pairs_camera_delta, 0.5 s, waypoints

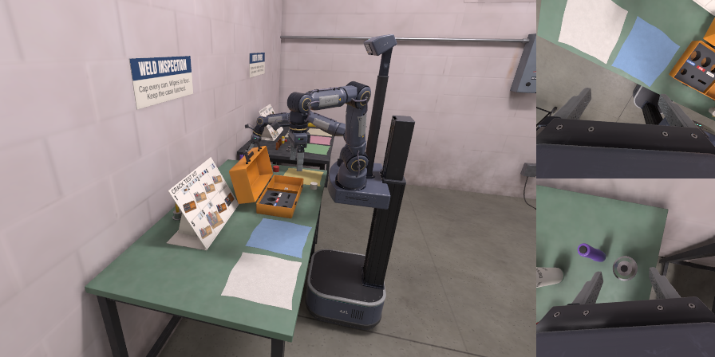R -135 -211 2166, -44 83 34, -4 -40 92, 75. L 107 -63 1150, -2 91 40, -13 -40 91, 110. Base. Camera 804, 2 -92 -40

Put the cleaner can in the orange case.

R: position x=-21 y=+39 z=+15 rotation rx=+0.3 ry=-0.2 rz=+0.4 grip=-7 | L: position x=+0 y=+0 z=+0
